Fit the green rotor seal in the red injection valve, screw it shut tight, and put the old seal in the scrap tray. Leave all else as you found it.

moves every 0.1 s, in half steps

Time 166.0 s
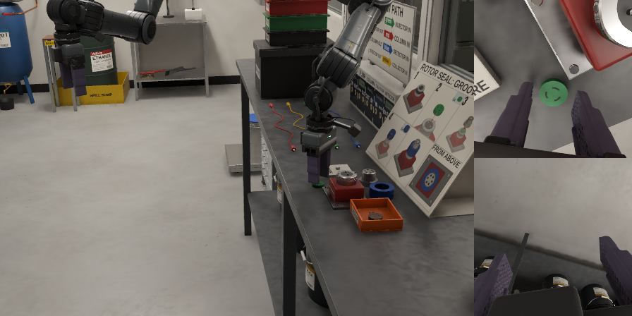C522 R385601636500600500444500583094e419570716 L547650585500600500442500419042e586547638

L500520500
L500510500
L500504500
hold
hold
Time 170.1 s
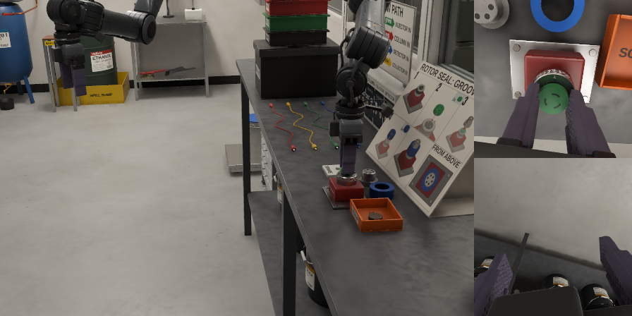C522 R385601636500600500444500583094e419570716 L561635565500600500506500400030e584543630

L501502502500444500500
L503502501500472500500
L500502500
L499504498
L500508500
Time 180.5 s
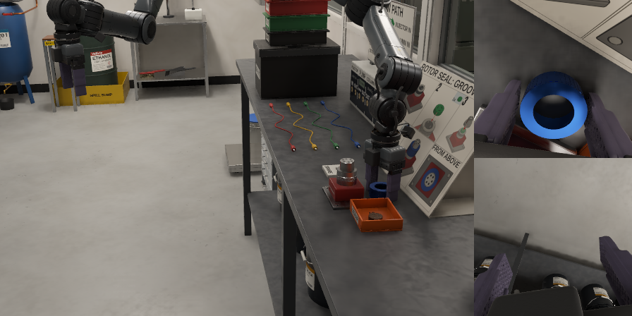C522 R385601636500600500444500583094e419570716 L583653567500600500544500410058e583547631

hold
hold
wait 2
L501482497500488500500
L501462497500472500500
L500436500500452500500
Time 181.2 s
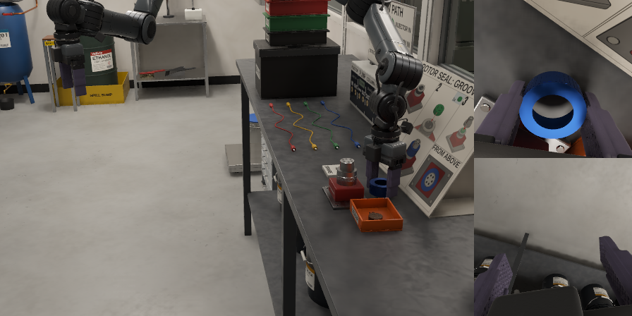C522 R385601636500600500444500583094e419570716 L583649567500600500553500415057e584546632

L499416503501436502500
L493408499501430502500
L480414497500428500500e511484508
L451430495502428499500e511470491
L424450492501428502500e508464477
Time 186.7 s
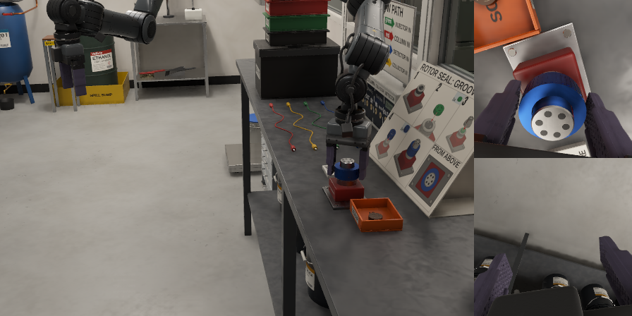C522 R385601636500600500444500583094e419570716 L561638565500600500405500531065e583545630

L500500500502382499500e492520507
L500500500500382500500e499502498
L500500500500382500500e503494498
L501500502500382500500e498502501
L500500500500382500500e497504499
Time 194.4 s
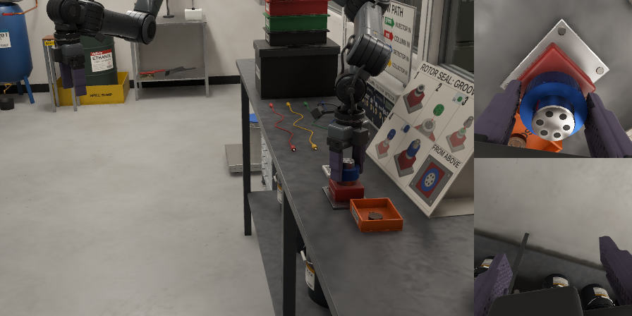C522 R385601636500600500444500583094e419570716 L561639565500600500579500562064e582548631

hold
hold
L500500500500510500500
L500500500500550500500
L500500500500594500500
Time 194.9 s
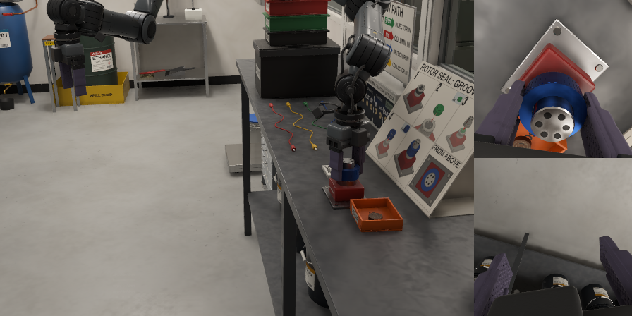C522 R385601636500600500444500583094e419570716 L561639565500600500588500548057e583546631

L500500500500614500500e514454481
L500500500500618500500
L500500500500618500500e507474487
L500500500500618500500e502488492
L499500498500618500500e500496496
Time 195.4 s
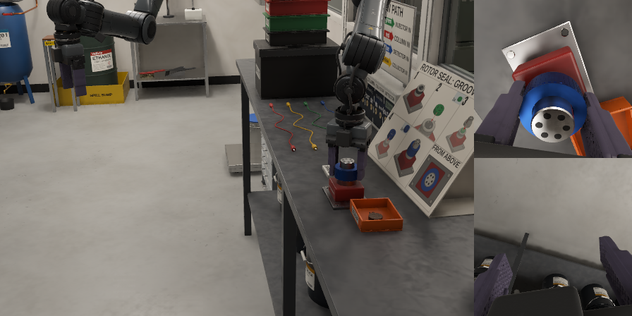C522 R385601636500600500444500583094e419570716 L561639565500600500582500443057e586537627

L499500498500618500500e499502498
L500500500500618500500e498506501
L500500500500618500500e499500498
L500500500500618500500e501496497
L500500500500618500500e499500498
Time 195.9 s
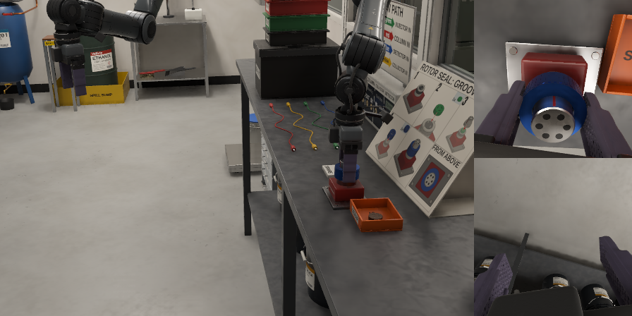C522 R385601636500600500444500583094e419570716 L561639565500600500484500401057e586537627

L500500500500618500500e498504501
L500500500500618500500e499500498
L500500500500618500500e501498497
L500500500500618500500e500500500
L500500500500618500500e499502503
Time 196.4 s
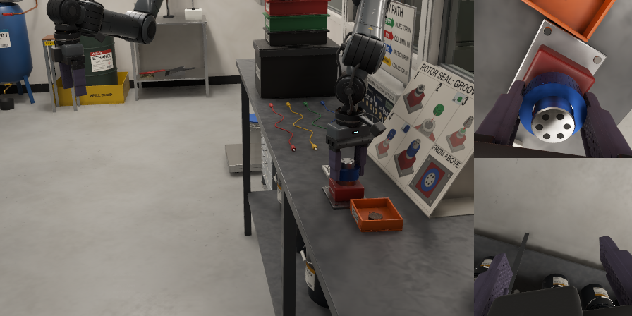C522 R385601636500600500444500583094e419570716 L561639565500600500404500472057e585537626

L500500500500618500500e499504503
L500500500500618500500e501500502
L500500500500618500500e501496497
L500500500500618500500e501498502
L500500500500610500510e502494499
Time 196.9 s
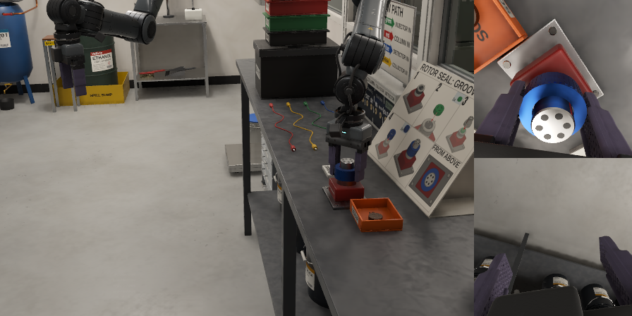C522 R385601636500600500444500583094e419570716 L561639565500600500433500574057e585537626

L500498500500568500508
L500498500500524500500
hold
L500500500500490500500
L500500500500448500500e494534517
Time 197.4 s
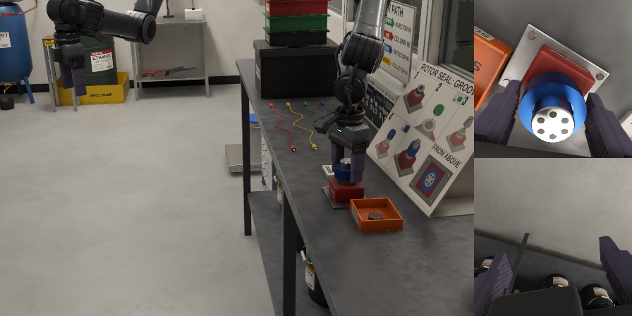C522 R385601636500600500444500583094e419570716 L561639565500600500456500590065e586536626

L500500500500406500500
L499502503500386500500
L502500499500382500500
L500500500500382500500
L500502500500384500500e494514506
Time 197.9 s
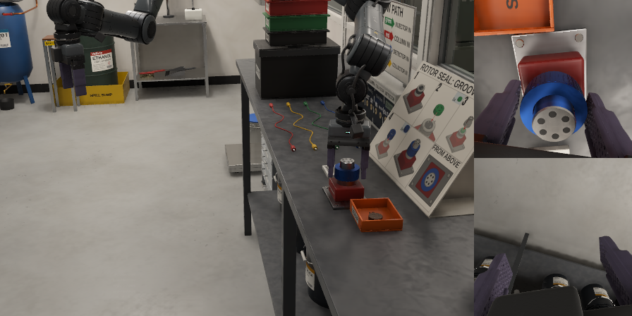C522 R385601636500600500444500583094e419570716 L561639565500600500400500509065e582548631

L500502500500382500500e501498497
L502500499502382499500e499500498
L500500500502382499500e499500498
L498500501500382500500e498502501
L500498500499382498500e499504503
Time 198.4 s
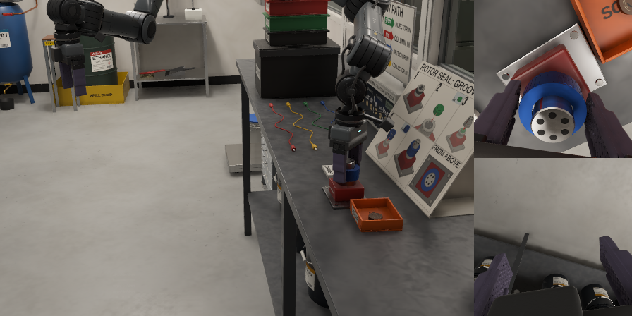C522 R385601636500600500444500583094e419570716 L561639565500600500449500414065e582548631

L500500500500382500500e501500502
L499500498500382500500e501498497
L500500500500382500500e499500498
L500500500500384500500e500498500
L500500500500384500500e501496497
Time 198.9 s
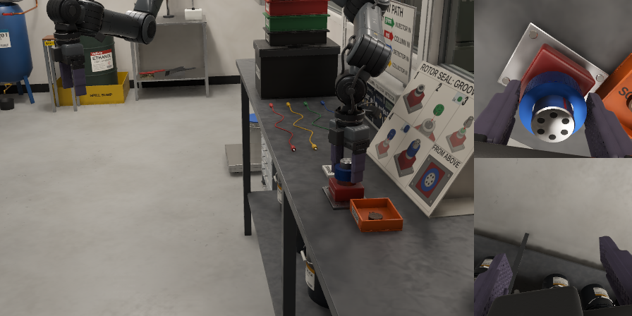C522 R385601636500600500444500583094e419570716 L561639565500600500555500416065e582548631

L500500500500382500500e499500498
L500500500500382500500e500502500
L500500500501382502500e502498499
L500500500500382500500e500498500
L500500500500382500500e498502501
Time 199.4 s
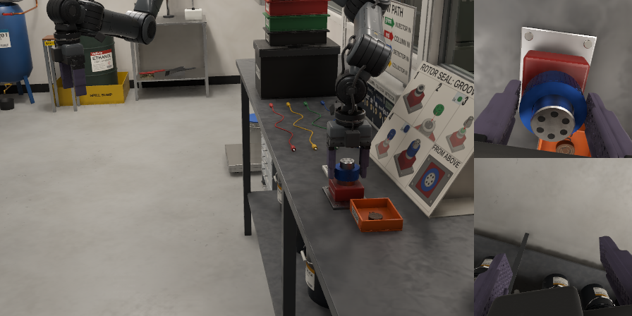C522 R385601636500600500444500583094e419570716 L561639565500600500599500513065e582548631

L498500501500390500482e498504501
L500500500500432500500
L500500500500476500500
hold
hold
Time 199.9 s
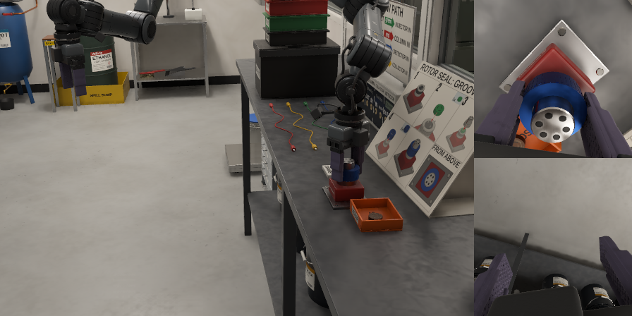C522 R385601636500600500444500583094e419570716 L561639565500600500578500562057e582549632

hold
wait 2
L500500500500550500500
L500500500500600500500
L500500500500616500500
L500500500500616500500e513454479
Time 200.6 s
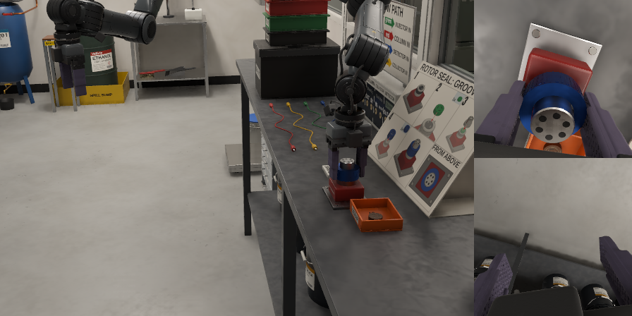C522 R385601636500600500444500583094e419570716 L561639565500600500600500507057e584543629

L500500500500616500500e510462481
L500500500500616500500e505480488
L500500500500616500500e501496497
L500500500500618500500e499500498
L500500500500618500500e498504501
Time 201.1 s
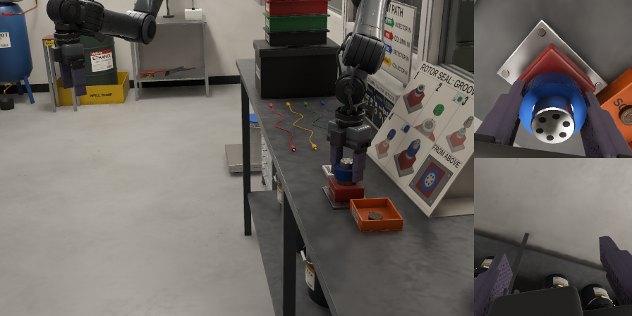C522 R385601636500600500444500583094e419570716 L561639565500600500551500414057e585538627

L500500500500616500500e499500498
L500500500500616500500e499500498
L500500500500618500500e500500500
L500500500500618500500e500502500
L500500500500616500500e501496497
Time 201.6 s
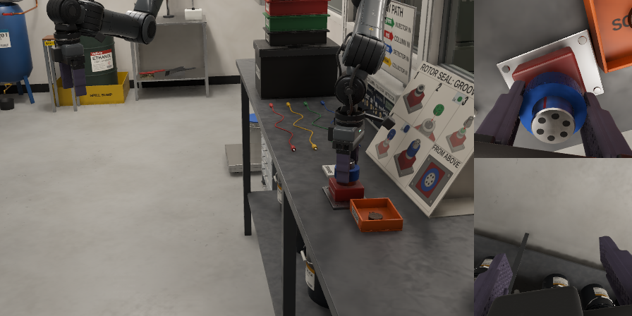C522 R385601636500600500444500583094e419570716 L561639565500600500445500416057e585538627

L500500500500616500500e500500500
L500500500500616500500e498504501
L500500500500618500500e499504503
L500500500500618500500e500498500
L500500500500616500500e500498500
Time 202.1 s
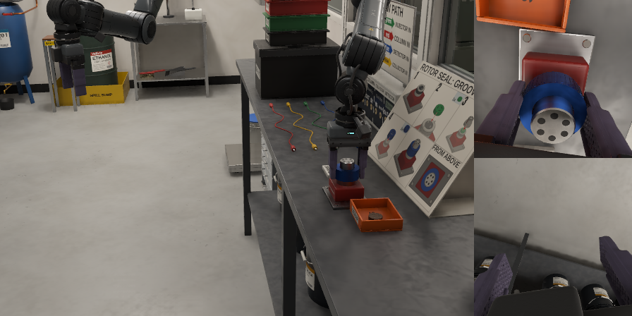C522 R385601636500600500444500583094e419570716 L561639565500600500401500512057e585538627

L500500500500616500500e500500500
L500500500500608500500e500508504
L500500500500600500500e499504503
L500500500500598500500
L500500500500592500500e503490496
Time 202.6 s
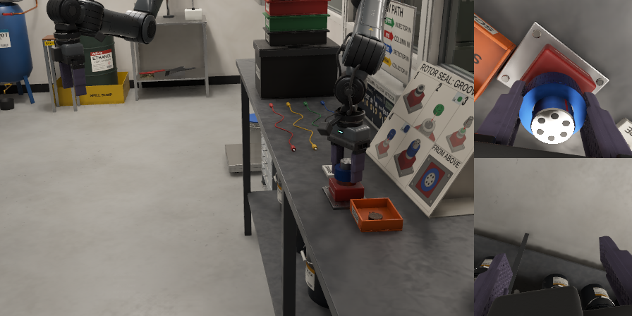C522 R385601636500600500444500583094e419569716 L561639565500600500456500590057e585537626

L500500500500560500500
hold
hold
hold
L500500500500506500523
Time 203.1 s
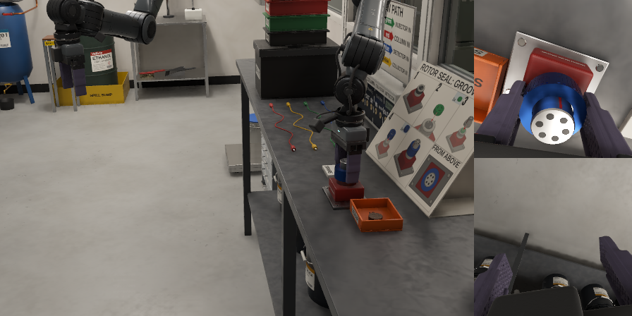C522 R385601636500600500444500583094e419570716 L561639565500600500479500598057e585537626

L500500500500506500500
hold
hold
hold
hold
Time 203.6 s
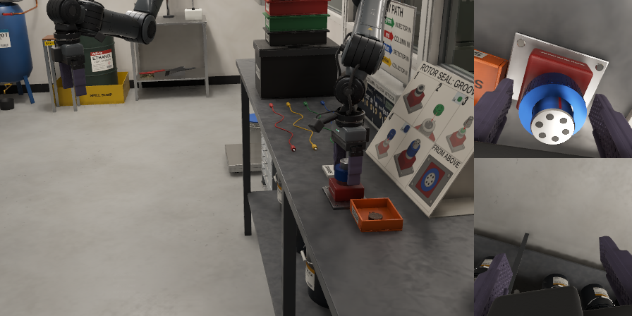C522 R385601636500600500444500583094e419570716 L561639565500600500481500598080e585537626

L502494499
L502474499e506494506
L500450500e510488510
L497428499
L490414499
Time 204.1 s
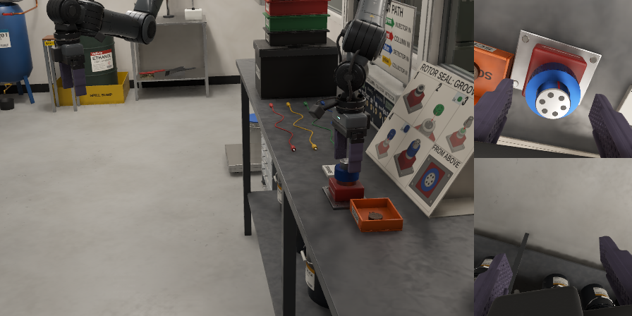C522 R385601636500600500444500583094e419570716 L561631565500600500481500598080e588534628

L466416496
L440428495
L423448493
L423470493e479486454
L451488498e487484468
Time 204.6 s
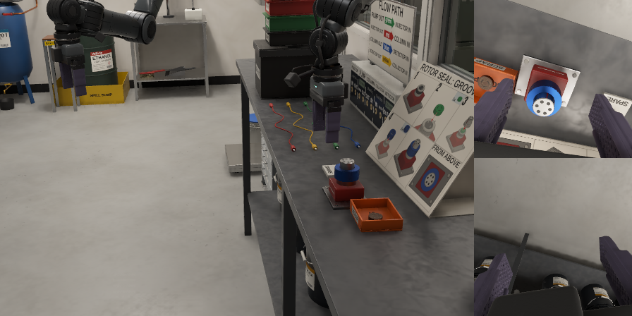C522 R385601636500600500444500583094e419570716 L545612564500600500481500598080e586529621

L484496500e497492490
Le500500500
hold
hold
hold
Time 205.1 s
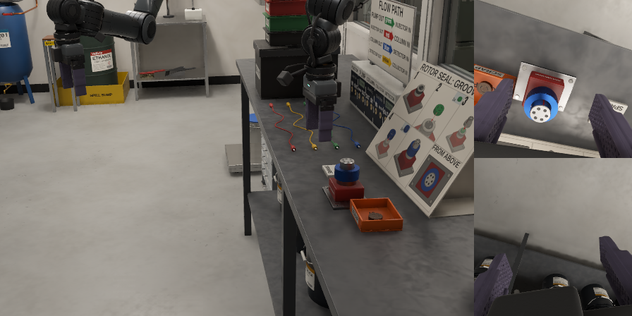C522 R385601636500600500444500583094e419570716 L543612564500600500481500598080e585528620

hold
hold
hold
hold
hold
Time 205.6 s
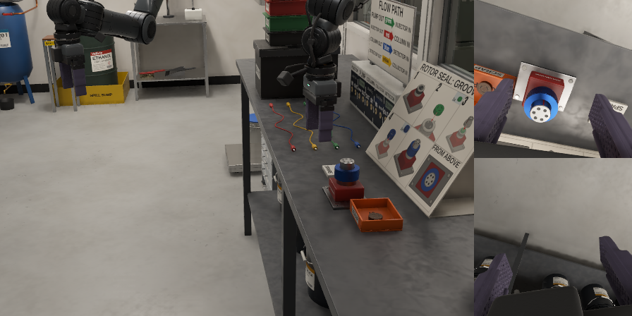C522 R385601636500600500444500583094e419570716 L543612564500600500481500598080e585528620

done
